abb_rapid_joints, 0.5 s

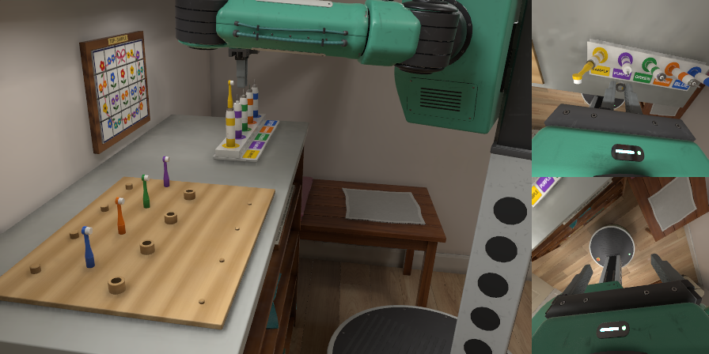R joints 117 46 -75 138 -52 97 -83, 302 -158 336, 0 0 -100, 0 -100 0, 110. L joints 94 34 -88 102 95 -94 91, 568 117 190, -1 0 -100, 38 -92 -1, 18. Torso joints 648. Base. Camera -154 1152 426, 49 -79 -38, -85 -53 2
T_ROB_R: MoveAbsJ [117.3,45.5,-75.4,137.9,-51.7,97.3,-82.6], vmax, fine, tool0;
T_ROB_R: g_MoveTo 110.0;
T_ROB_L: MoveAbsJ [94.4,33.6,-87.9,102.3,94.7,-93.8,91.3], vmax, fine, tool0;
T_ROB_L: g_MoveTo 17.6;
Set_torso [648.3];
Set_base [0.0,0.0,0.0];

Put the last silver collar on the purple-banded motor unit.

T_ROB_R: MoveAbsJ [117.1,45.6,-75.5,138.1,-51.9,97.1,-82.5], vmax, fine, tool0;
T_ROB_L: MoveAbsJ [93.6,31.5,-89.2,98.5,93.2,-92.2,89.5], vmax, fine, tool0;
T_ROB_L: g_MoveTo 0.0;
Set_torso [650.3];
Set_base [-0.1,0.1,0.0];
